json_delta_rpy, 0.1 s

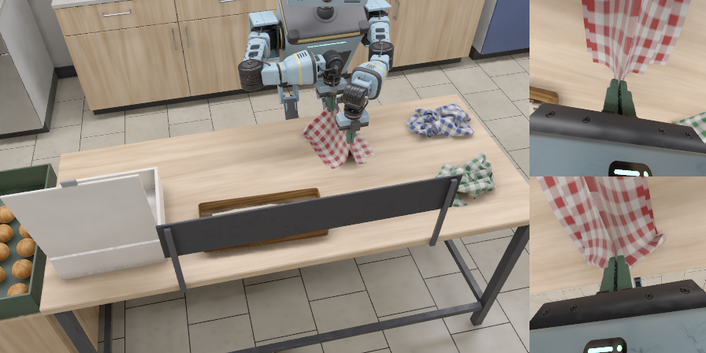R 428 -49 129, 6 1 -100, 3 -100 0, 2. L 632 -34 130, -1 0 -100, -3 100 0, 2. Base. Camera 1966 -582 1386, -69 11 -71, 19 98 -3

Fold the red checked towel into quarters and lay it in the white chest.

{"right": {"position": {"x": 1.0, "y": 0.3, "z": -14.1}, "grip": 0.00}, "left": {"position": {"x": 0.8, "y": 0.8, "z": -14.0}}}
